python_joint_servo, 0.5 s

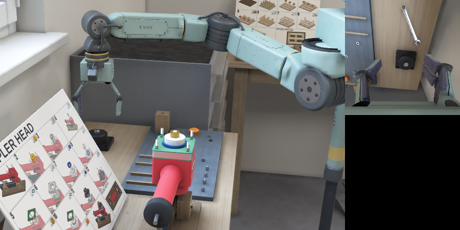R joints 61 102 -89 76 -78 94 -65, 783 -224 108, 0 1 -100, 99 -16 0, 98. Torso joints 601. Base. Camera 750 1226 628, -11 -93 -34, -99 11 3
arm.servo_j([1.058, 1.779, -1.551, 1.326, -1.367, 1.642, -1.138])
arm.gripper.move(0.098)
torso.move(0.601)
base.move(0.000, 0.000, 0.000)

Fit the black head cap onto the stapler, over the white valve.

arm.servo_j([1.070, 1.716, -1.608, 1.248, -1.421, 1.584, -1.148])
